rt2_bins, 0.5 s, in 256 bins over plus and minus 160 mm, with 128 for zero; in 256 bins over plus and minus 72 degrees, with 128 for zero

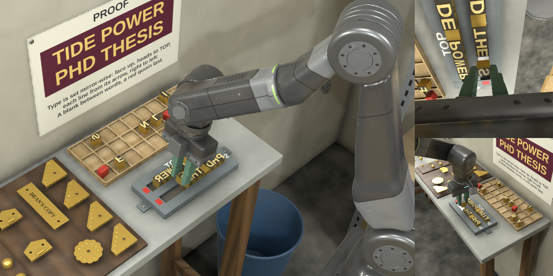R 496 96 59, 3 17 -98, -99 16 0, 20. Camera -40 883 1149, 37 -60 -71, -80 -59 8

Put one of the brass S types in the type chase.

0 127 128 109 128 128 128 255
